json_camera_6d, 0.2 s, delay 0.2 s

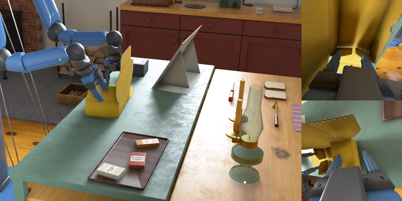R -208 -31 1810, 43 74 52, -18 63 -75, 66. L -171 -81 2028, -1 92 39, -99 -7 15, 64. Base. Camera 819, 3 -92 -40
{"right": {"position": [-0.208, -0.031, 1.810], "rotation": [0.885, -0.229, -0.404, -0.179, 0.635, -0.752], "gripper": 0.066}, "left": {"position": [-0.171, -0.081, 2.028], "rotation": [-0.170, 0.386, -0.907, -0.985, -0.073, 0.154], "gripper": 0.064}, "base": [0.000, 0.000, 0.000]}

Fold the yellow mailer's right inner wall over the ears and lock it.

{"right": {"position": [-0.190, 0.001, 1.848], "rotation": [0.831, -0.356, -0.427, -0.180, 0.554, -0.813], "gripper": 0.066}, "left": {"position": [-0.172, -0.072, 2.037], "rotation": [-0.169, 0.388, -0.906, -0.985, -0.088, 0.146], "gripper": 0.065}, "base": [0.000, 0.000, 0.000]}
